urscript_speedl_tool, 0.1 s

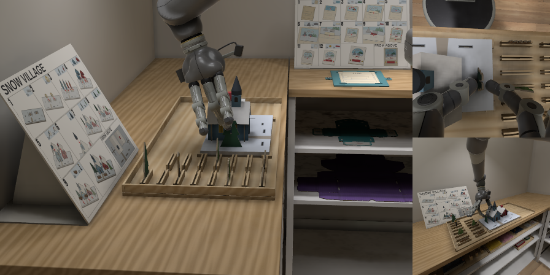R 38 443 1509, 38 91 -18, -18 -11 -98, 12, tips 0 -18 176, 30 124 158, 0 17 178, -30 122 159. Base. Camera 531, -1 31 95, 100 2 0

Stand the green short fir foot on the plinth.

speedl(in_tool([0.026, 0.021, -0.063, 0.16, -0.03, -0.22]), a=5)
rq_move(234)
set_thumb([0.000, 0.000, 0.000])
set_index([0.000, 0.000, 0.000])
set_middle([0.000, 0.000, 0.000])
set_ring([0.000, 0.000, 0.000])
set_base([0.000, 0.000, 0.00])
